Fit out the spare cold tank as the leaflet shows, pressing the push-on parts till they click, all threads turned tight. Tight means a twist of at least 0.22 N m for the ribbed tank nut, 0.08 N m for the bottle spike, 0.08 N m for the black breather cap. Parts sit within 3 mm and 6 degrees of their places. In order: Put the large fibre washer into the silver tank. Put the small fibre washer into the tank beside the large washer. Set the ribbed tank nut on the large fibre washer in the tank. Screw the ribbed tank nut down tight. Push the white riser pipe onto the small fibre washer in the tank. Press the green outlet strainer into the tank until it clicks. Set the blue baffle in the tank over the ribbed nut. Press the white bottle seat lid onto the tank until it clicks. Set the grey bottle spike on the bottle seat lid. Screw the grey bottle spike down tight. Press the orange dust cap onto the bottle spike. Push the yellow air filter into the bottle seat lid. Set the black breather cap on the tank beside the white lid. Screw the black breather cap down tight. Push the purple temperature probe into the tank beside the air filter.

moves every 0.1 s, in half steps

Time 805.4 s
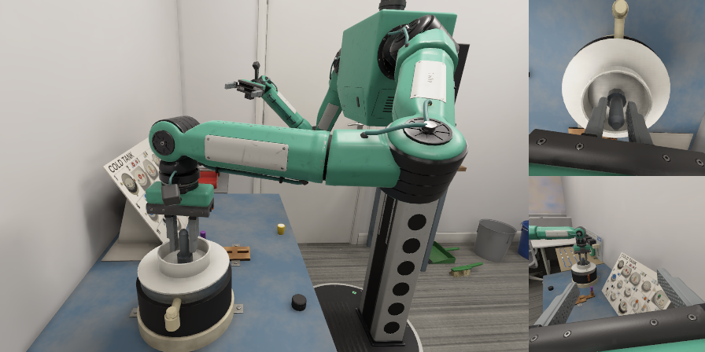C519 R478512539460509409410478537110e569568600 L467582369499600500400499504027e557526347

L502498501500500500487
hold
hold
hold
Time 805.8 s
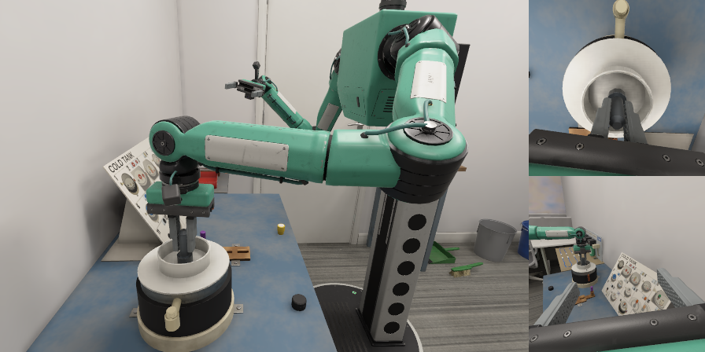C519 R478512539460509409410478537110e569568600 L467582369499600500400499504017e557526347

L500498502500506500500
L500498502500540500496
L500498502500578500500
L500498502500596502500
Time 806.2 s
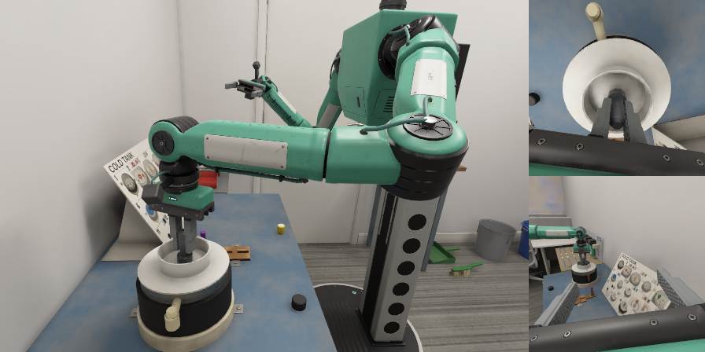C519 R478512539460509409410478537110e569568600 L467582369500600500409500542017e557525346

L500498502499602502500
L499498502499602502500
L499498502500602502500
L499498502500602502500
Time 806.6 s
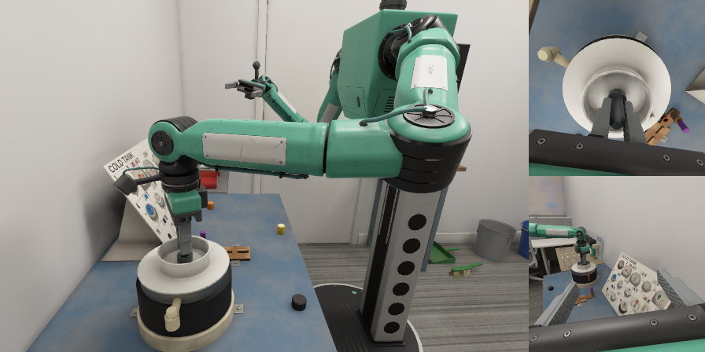C519 R478512539460509409410478537110e569568600 L467583369500600500464500593017e556521345

L499498502500602502500
L499498502500602502500
L499498502501602504500
L499498502501602504500
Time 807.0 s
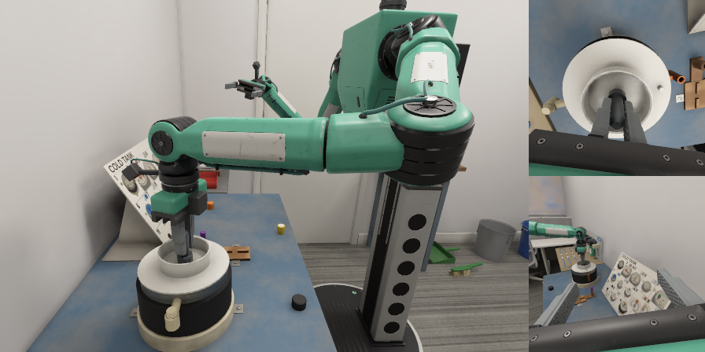C519 R478512539460509409410478537110e569568600 L467583369500600500539500592017e556518344

L499498502500600502500
L499498502500600502500
L499498504500602502500
L499498504500602502500
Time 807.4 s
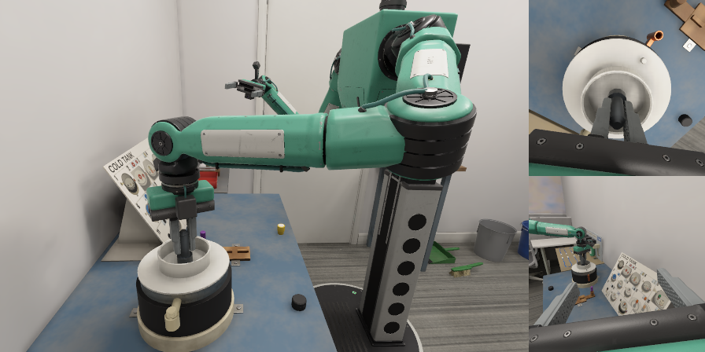C519 R478512539460509409410478537110e569568600 L467583368500600499592500540017e555516343

L499498504500602502500
L499498504500602502500
L499496504500602502500
L499496504500594502500
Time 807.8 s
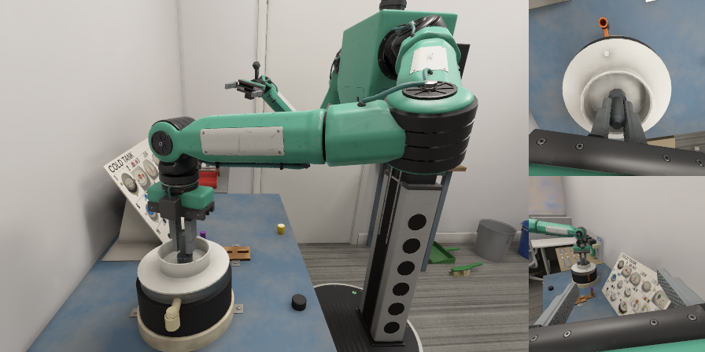C519 R478512539460509409410478537110e569568600 L467583368500600499594500466017e555514342

L499496504500586502500
L499496504500582502500
L499496504500580502500
L499496502500580502500
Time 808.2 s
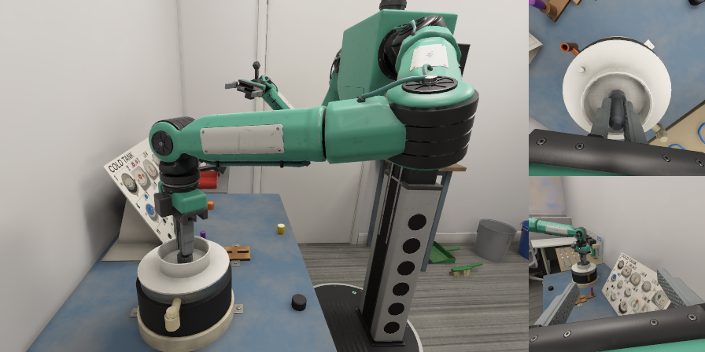C519 R478511539460509409410478537110e569568600 L467583369500600500558500418017e555513342

L496496501500578502500
L497496503500552502500
hold
hold
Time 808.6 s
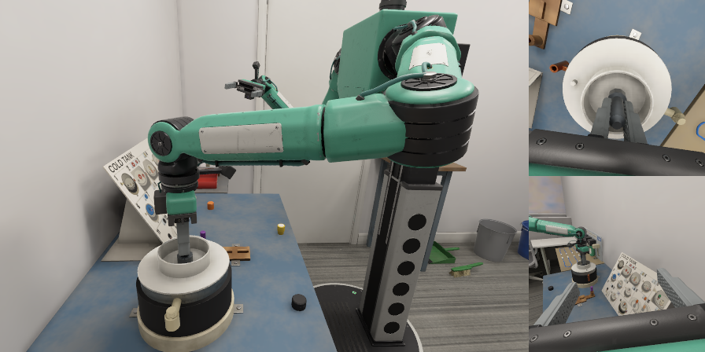C519 R478512539460509409410478537110e569568600 L467583368500600500531500405017e554512342

hold
L502496501500500500500
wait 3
L501496504500500500510
hold
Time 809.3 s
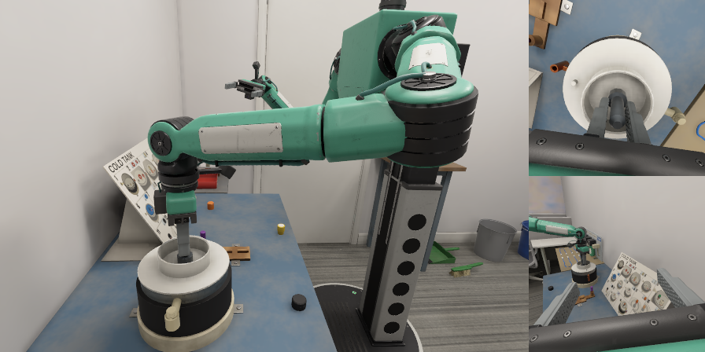C519 R478512539460509409410478537110e569568600 L467583369500600500531500405027e554512342

L501496504500502502500
L500498502
hold
hold
L502474501
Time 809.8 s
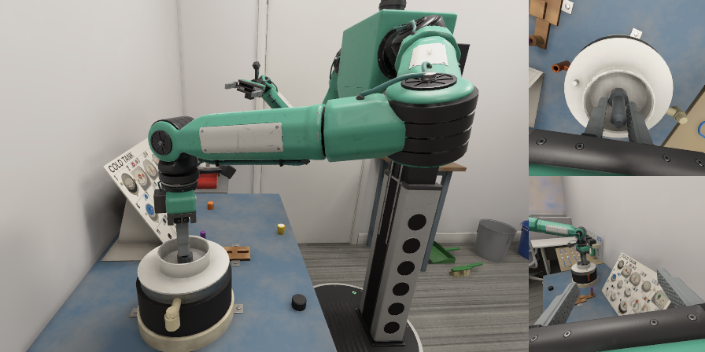C519 R478512539460509409410478537110e569568600 L467583369499600500530500405027e554512342

L502450501
L502432501
L502428510
L503440534499492504500
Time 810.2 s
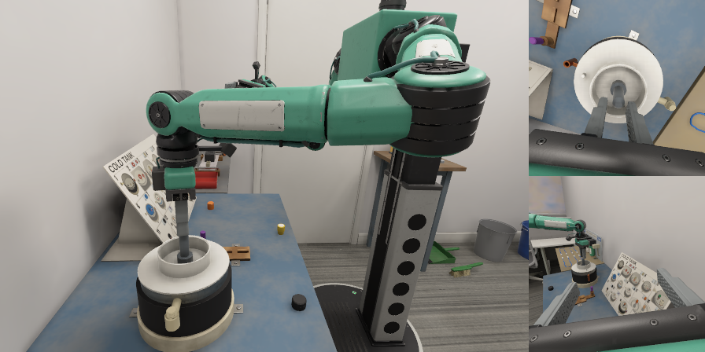C519 R478512539460509409410478537110e569568600 L467570370499600500530500405027e555508340

L501458562499482511500
L501478584499468519500
L498490598501454527500
L499500601504448530500
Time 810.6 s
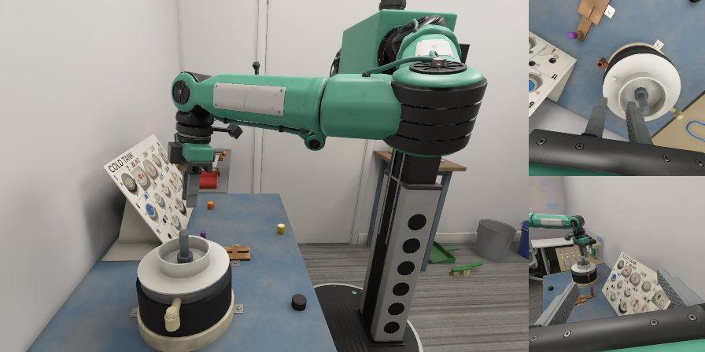C519 R478512539460509409410478537110e569568600 L466564386486599497551505414027e554509341

L497504602508446531516
L498510604513444526500
L499514608518444520500
L501518609522444513500
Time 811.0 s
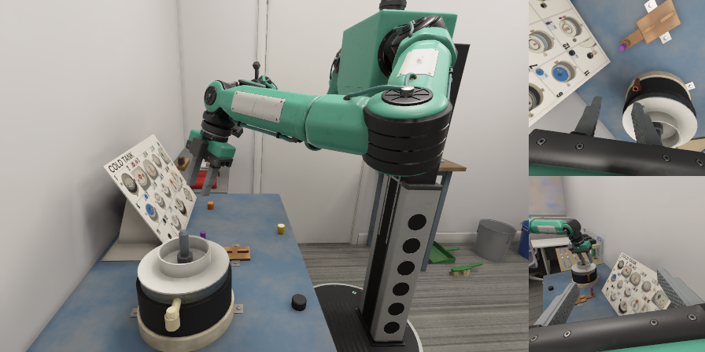C519 R478512539460509409410478537110e569568600 L465567409468595496578524443043e549517347

L501520611526442506500
L502524613530442503500
L502528613529444501500
L501532611529444499500
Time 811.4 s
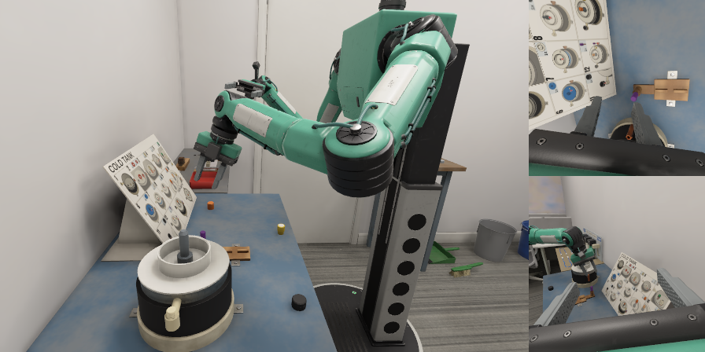C519 R478512539460509409410479537110e569568600 L465572434466594501593534487043e540531361

L501534609531442498500
L500536607530444496500e481572589
L500540605531444492500
L500544603532446490500
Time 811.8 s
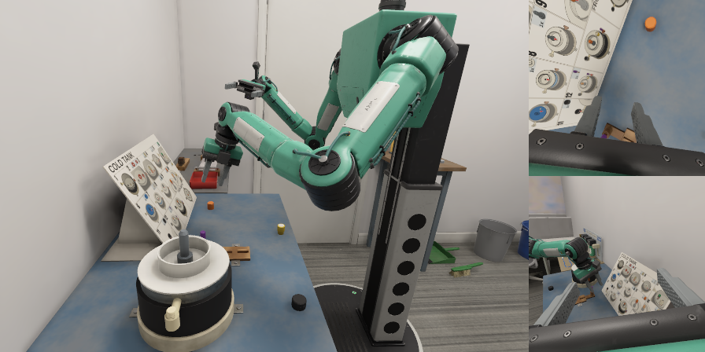C519 R478512539460509409410479537110e569568600 L465579455467594507591529528043e536546379

L497546602534446487500
L494554598534448487500
L491560595531452490500
L487570586523464494500e516544587
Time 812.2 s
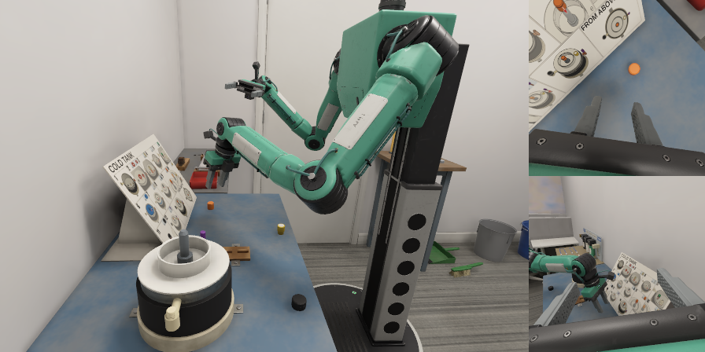C519 R478512539460509409410479537110e569568600 L463593479471594520571507570043e537558399

L484574574516478496500
L486564549
L487544524502498501500
L493522506
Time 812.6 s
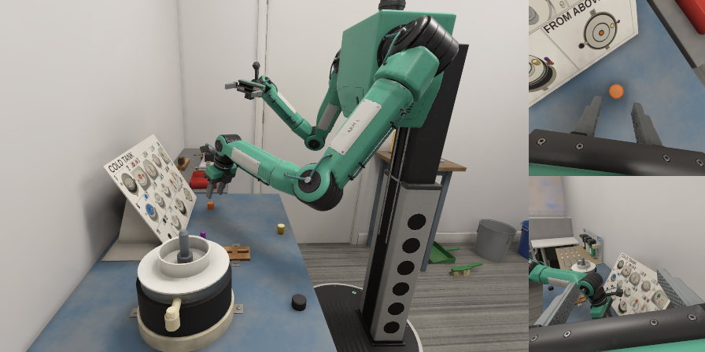C519 R478512540460509409410479537110e569568600 L460605491471593523563500577043e538562411

hold
hold
hold
hold
hold
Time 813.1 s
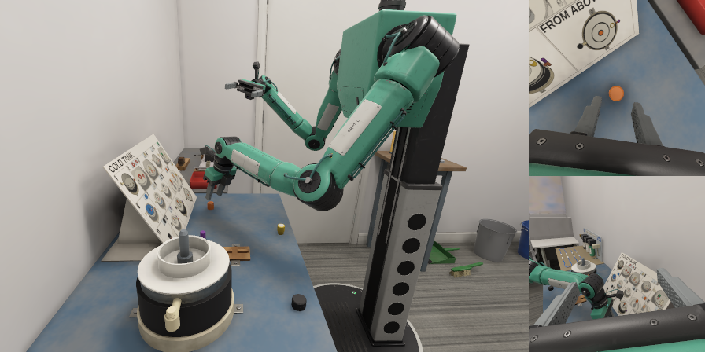C519 R478512539460509409410479537110e569568600 L459607492471593524563500577043e538563411

L501498496
hold
L501498496
hold
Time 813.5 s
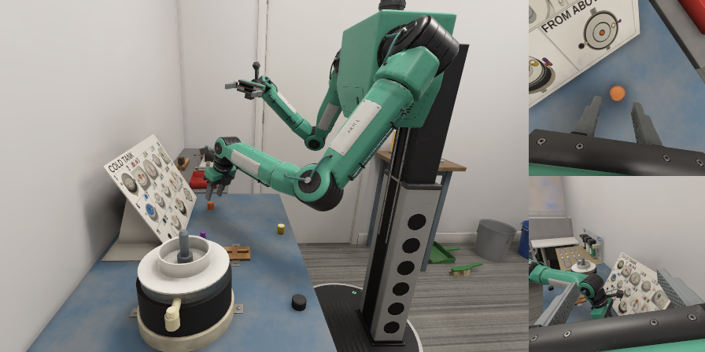C519 R478512539460509409410479537110e569568600 L459607491471593524563500577043e538563411

hold
hold
L499512502
L494526508
L488538511
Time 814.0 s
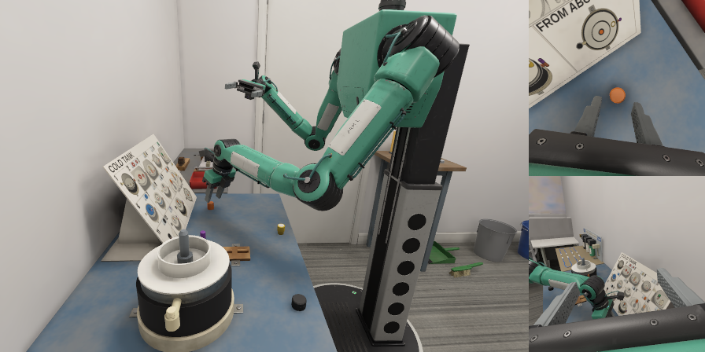C519 R478512539460509409410479537110e569568600 L458610492471593524563500577043e538563412

L486544512
L490538509
L493524506
L498510500
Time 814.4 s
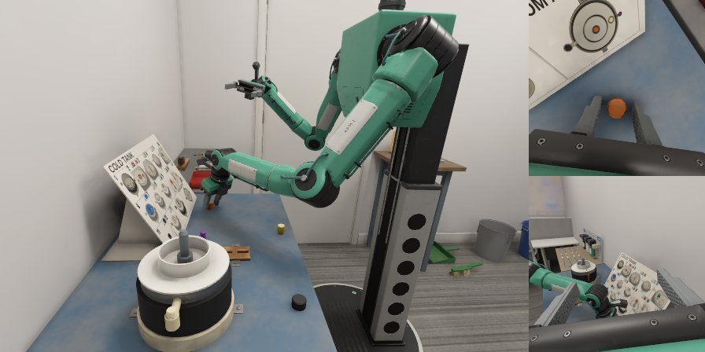C519 R478512539460509409410479537110e569568600 L455618494471593524563500577043e538563417

hold
hold
L501498498500500500460
L501500498500500500460
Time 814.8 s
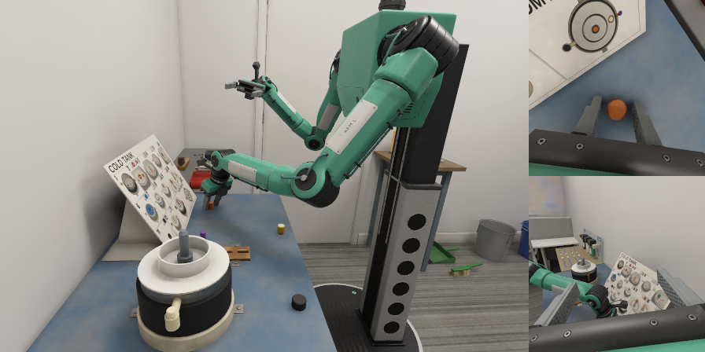C519 R478512539460509409410479537110e569568600 L455619494471593524563500577043e538563417

L501498498500500500466
hold
hold
hold
L501476498
